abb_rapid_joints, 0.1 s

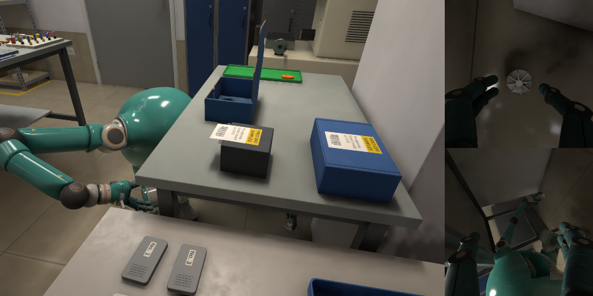R joints 83 116 -43 123 -1 53 -85, 470 -163 639, -6 94 -34, -17 -35 -92, 126, tips 0 -75 146, 12 74 147, -12 74 147. L joints 51 64 -45 42 -89 37 -48, 410 607 44, 1 6 -100, 88 -47 -2, 68, tips 0 43 146, 12 -42 147, -12 -42 147. Torso joints 17. Base. Camera 1161 -313 1246, -73 42 -54, 48 87 3
T_ROB_R: MoveAbsJ [82.9,115.8,-42.9,123.3,-1.3,52.6,-84.6], vmax, fine, tool0;
T_ROB_R: g_MoveTo 126.1;
T_ROB_R: Set_thumb [0.0,-75.1,145.9];
T_ROB_R: Set_index [11.5,74.1,146.6];
T_ROB_R: Set_middle [-11.5,74.1,146.7];
T_ROB_L: MoveAbsJ [51.0,63.6,-44.8,42.1,-88.7,37.2,-48.1], vmax, fine, tool0;
T_ROB_L: g_MoveTo 67.8;
T_ROB_L: Set_thumb [0.0,42.9,145.9];
T_ROB_L: Set_index [11.5,-42.0,146.6];
T_ROB_L: Set_middle [-11.5,-42.1,146.9];
Set_torso [16.9];
Set_base [0.0,0.0,0.0];

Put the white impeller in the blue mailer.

T_ROB_R: Set_thumb [0.0,-75.9,145.4];
T_ROB_R: Set_middle [-11.5,74.3,146.6];
T_ROB_L: MoveAbsJ [52.6,60.9,-44.3,37.1,-87.8,37.5,-51.8], vmax, fine, tool0;
T_ROB_L: g_MoveTo 68.3;
T_ROB_L: Set_thumb [0.0,42.4,145.9];
T_ROB_L: Set_index [11.5,-42.4,146.6];
T_ROB_L: Set_middle [-11.5,-42.4,146.9];
